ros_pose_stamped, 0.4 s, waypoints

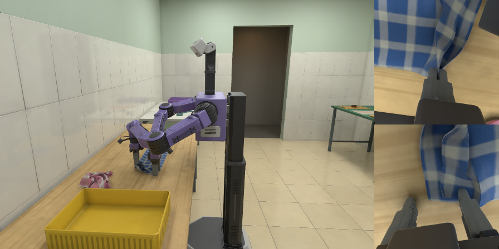R 354 172 15, 0 2 -100, 1 -100 -2, 61. L 479 140 61, 0 0 -100, -2 100 0, 2. Base. Camera 69 1448 616, 8 -97 -24, -100 -8 -1
right_pose: {position: {x: 0.3545, y: 0.1724, z: 0.0154}, orientation: {x: -1.000, y: -0.006, z: 0.000, w: 0.009}}
right_gripper: {position: 0.0607}
left_pose: {position: {x: 0.4795, y: 0.1398, z: 0.0608}, orientation: {x: 0.008, y: -1.000, z: 0.000, w: 0.001}}
left_gripper: {position: 0.0019}
base: {forward: 0.0000, left: 0.0000, turn_left: 0.000}

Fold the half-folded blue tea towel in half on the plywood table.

right_pose: {position: {x: 0.3534, y: 0.1722, z: 0.0133}, orientation: {x: -1.000, y: -0.006, z: 0.000, w: 0.009}}
right_gripper: {position: 0.0606}
left_pose: {position: {x: 0.4720, y: 0.1179, z: 0.0623}, orientation: {x: 0.010, y: -1.000, z: 0.000, w: 0.001}}
left_gripper: {position: 0.0000}
